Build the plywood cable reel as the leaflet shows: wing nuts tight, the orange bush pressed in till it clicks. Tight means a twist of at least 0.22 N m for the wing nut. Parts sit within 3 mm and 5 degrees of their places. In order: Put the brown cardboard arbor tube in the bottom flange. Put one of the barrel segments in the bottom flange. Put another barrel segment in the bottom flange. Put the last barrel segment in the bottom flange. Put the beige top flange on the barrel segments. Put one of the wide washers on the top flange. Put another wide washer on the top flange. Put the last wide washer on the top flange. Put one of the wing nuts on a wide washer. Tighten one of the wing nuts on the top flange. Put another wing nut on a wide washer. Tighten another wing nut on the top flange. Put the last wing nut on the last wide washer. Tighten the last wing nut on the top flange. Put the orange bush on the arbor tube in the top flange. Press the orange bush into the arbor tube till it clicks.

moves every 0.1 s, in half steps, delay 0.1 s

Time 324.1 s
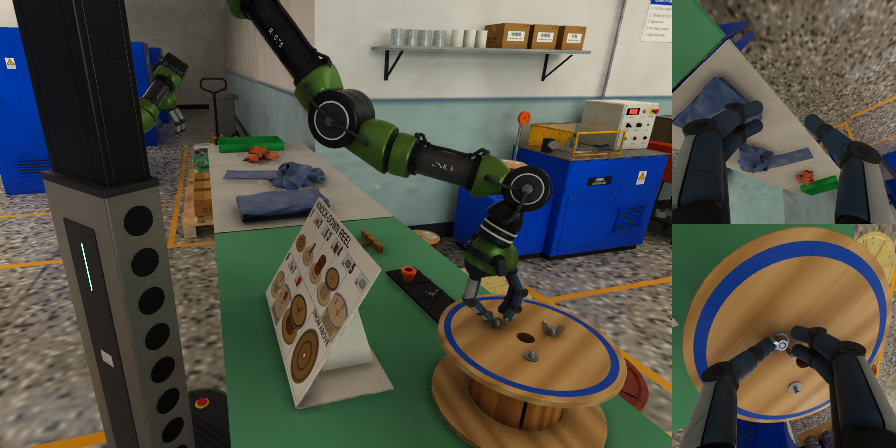C521 R577608417524597500597476500016t500483646i512516646m488516647e504526452 L354560623499597526407489536045t500532646i512469646m488469646e356547527

R504498500504658502500
R504498497504658502500t500502499
R502498496502658501500t500502499
R503498495503658499500
R501498494503658499500
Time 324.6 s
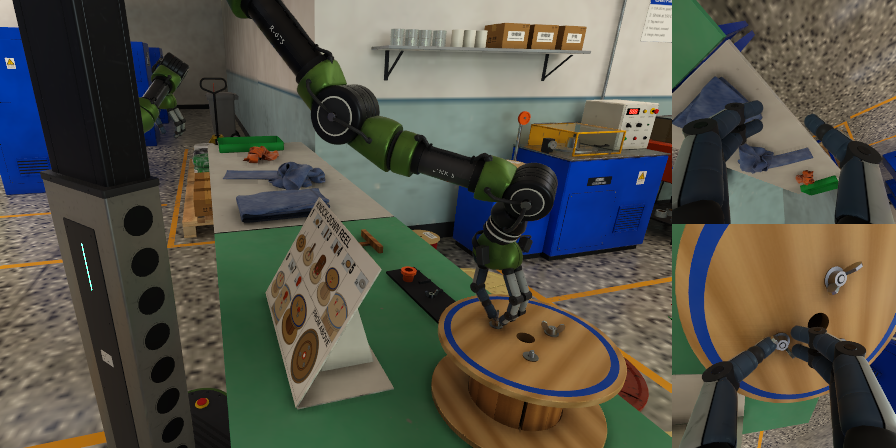C521 R578608416511597479544476413016t500483646i512516646m488516647e506524449 L355560623498597526407489536045t500532646i512469646m488469646e356547527

R499498493503658499500
R498496495503642499500
R496484498503560499500
R495472502501466498500
R493466505501392498500t500502499
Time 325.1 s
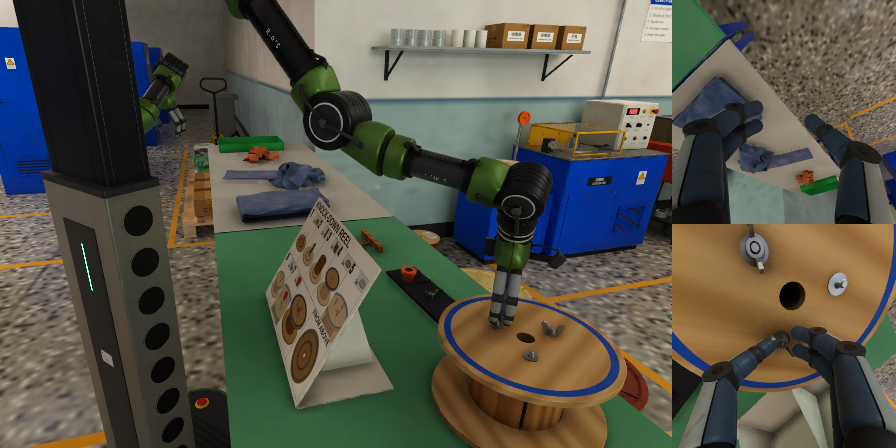C521 R578607415492597479465477409016t500483645i512516646m488516647e502527449 L355560623498597526407489536045t500532646i512469646m488469646e356547527

R492468507500358500500t500502499
R491476509500346500500t500500501
R491486509499344502500t500499501
R490494506499344502500
R489496503501344503500
